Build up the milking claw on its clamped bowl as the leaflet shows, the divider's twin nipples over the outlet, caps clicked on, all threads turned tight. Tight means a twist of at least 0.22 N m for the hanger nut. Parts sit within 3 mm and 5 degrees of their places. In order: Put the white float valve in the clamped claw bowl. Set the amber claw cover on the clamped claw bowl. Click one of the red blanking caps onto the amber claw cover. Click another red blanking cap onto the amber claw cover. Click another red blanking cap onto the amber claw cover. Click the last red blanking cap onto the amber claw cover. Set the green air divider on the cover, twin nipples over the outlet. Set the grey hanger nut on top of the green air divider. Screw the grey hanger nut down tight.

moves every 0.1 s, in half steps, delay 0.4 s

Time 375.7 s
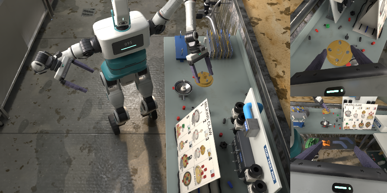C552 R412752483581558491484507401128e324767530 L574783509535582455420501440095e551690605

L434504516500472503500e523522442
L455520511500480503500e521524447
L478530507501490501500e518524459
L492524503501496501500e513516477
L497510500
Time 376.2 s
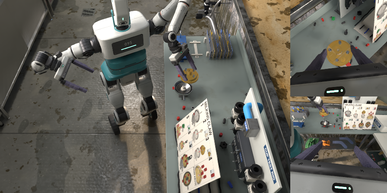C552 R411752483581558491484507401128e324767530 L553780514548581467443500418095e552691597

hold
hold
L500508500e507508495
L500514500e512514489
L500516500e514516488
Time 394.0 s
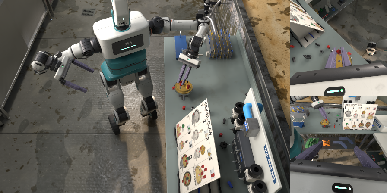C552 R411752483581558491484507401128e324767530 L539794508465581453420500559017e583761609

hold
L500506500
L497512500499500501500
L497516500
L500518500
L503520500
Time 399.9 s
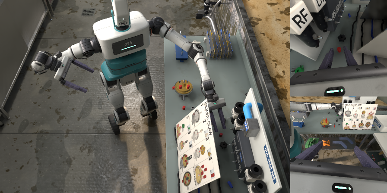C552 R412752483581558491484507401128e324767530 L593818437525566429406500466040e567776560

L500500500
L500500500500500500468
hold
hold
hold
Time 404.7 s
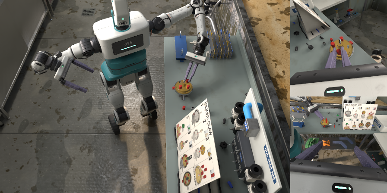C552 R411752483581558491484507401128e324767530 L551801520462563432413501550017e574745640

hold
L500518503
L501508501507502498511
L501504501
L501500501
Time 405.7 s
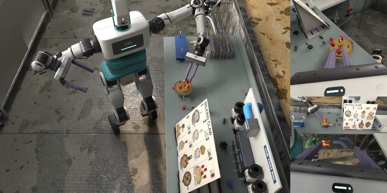C552 R411752483581558491484507401128e324767530 L552803521462563433413501550028e574745639

R502520504500504500460 L506488511
R505544510500508497460 L514474521e487490520
R506572514500508494460 L531468520500496500500e486494525
R508594512498508496500 L547472508500492500500
R512604511498504496460 L565492478500486500500
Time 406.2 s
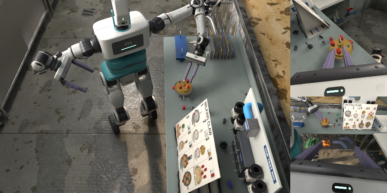C552 R412753483581558491484507402128e324767530 L552803521462564433414500550028e574745639

R515608511498498496460 L581512452500480500540
R522606506498494496460e514540556 L585522439501478501540
R533602503498492496467 L588522436500478500540
R550594502497490497500 L589524438501476499540
R564584498497488497500 L589522438501476499528
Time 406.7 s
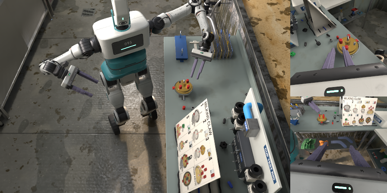C552 R414776486583554485479506403085e325784544 L565797521467564430410501543028e573744642

R576572496497488494500 L589522438500476500500
R585562493497488494500 L589520438499476499500
R589546491497490497500 L583520441500476497500
R589534491499490501500 L579520445501478499500
R586524492499492501500 L575518450501480499500
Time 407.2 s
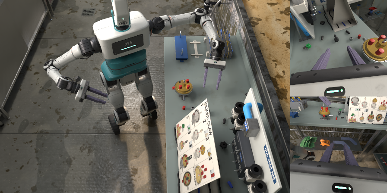C552 R428802487587550492488505401041e328791552 L589804504482565426403499523068e580755627

R582516490499494501500e539514419 L571516451500480497500
R582508490499494504500e562546429 L568516451499480499500
R593500490499494507500e583558427 L577518448499480499500
R606496488499494507500 L578520447501480499500
R608492488499494507500 L563516457501482499500
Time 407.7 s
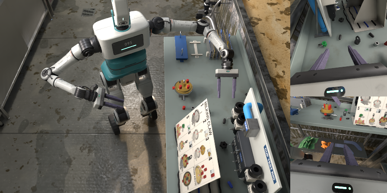C552 R452813485588548501499503400041e331788530 L611809488497566425400500504075e583765610

R606488488498496509500 L542510471500488497500
R604486489498498509500 L523504486499494499500
R606486488498498509500 L507500495
R607486489498500509500
R607488489498502509500
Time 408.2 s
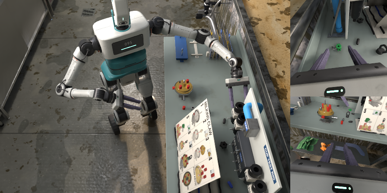C552 R480813483584553506506502400041e355802510 L629814476509566425401500487075e581769590

R607492492499502507500
R607498498499500504500
R605504503499494501500
R598510505500490500500 L500500500
R577510505500490500500
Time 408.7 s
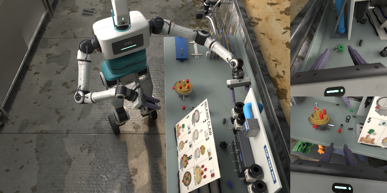C552 R509810481580560507508500400041e387803495 L630814474511565425401500486075e581769587

R551508503500492500500
R524502500
R507500498
hold
hold
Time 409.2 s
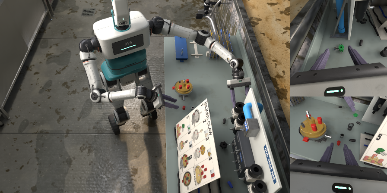C552 R535813483577562513516500401041e413798493 L631814475511566425401500486075e581769587

hold
hold
R499500499
hold
R499500499
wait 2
R501502499
R510508501e510506507
R520516505
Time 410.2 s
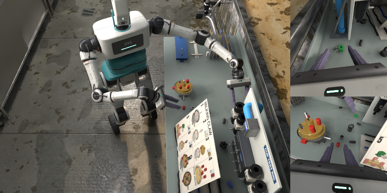C552 R536813483578562513517500401041e416797493 L630814474511565425401500486075e581769587

R527526506
R530530506
R527526506
R521520503
R519518503
R516514503
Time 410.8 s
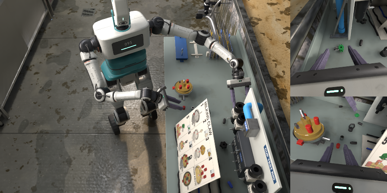C552 R540816483577562513517500401041e419798495 L630814475511565425401500486075e581770587

R510508501
hold
hold
R500500500501500499468
hold
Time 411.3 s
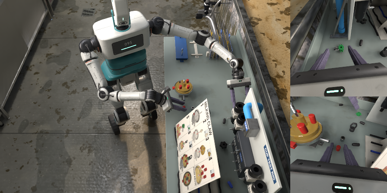C552 R546822485578562513517500401041e424798497 L630814474511565425401500486075e581770587

hold
hold
hold
hold
hold
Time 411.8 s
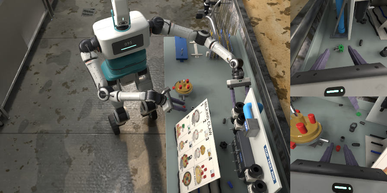C552 R547822485578561514517500401035e424798498 L630814474511565425401500486075e581770587

hold
hold
hold
R501500501
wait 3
R500482500
R500462503
R498446511500504500500
R498436523500510500500
R496428543499518501500e506496500
R496424558500524500500
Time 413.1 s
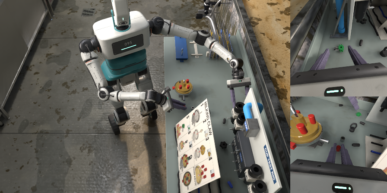C552 R547821485578561514517500401018e425798497 L630814474511565425401500486075e581770587

R493422564500526500500
R493424567500526500500
R493428567501526501500
R492434568501524501500e549468509
R492452571500524500500e541454499
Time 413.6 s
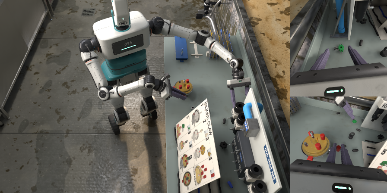C552 R546803494579561503504500400018e426796496 L630814474511565425401500486075e581770587

R492474571500524500500e535448494
R494512557503522500500e524460495
R495548538503518500500e508478494
R497558519500514500500e498488493
R497548506500508500500e495486490
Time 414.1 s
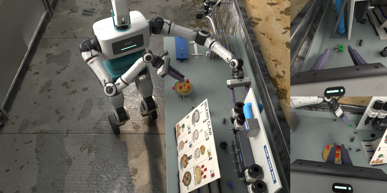C552 R544784512577561484480500402018e437788498 L630814474511565425401500486075e581769587

R499526501501504501500
hold
R500502500
hold
hold
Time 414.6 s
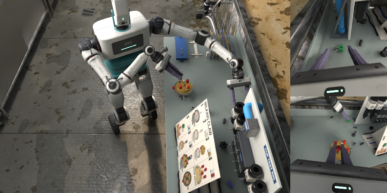C552 R543794522574561472465500407018e439781496 L630814474511565425401500486075e581769587

hold
R500506500e496498496
R499514499e494492492
R499516499e492490490
R500516500e494492492
R501520501e494500495
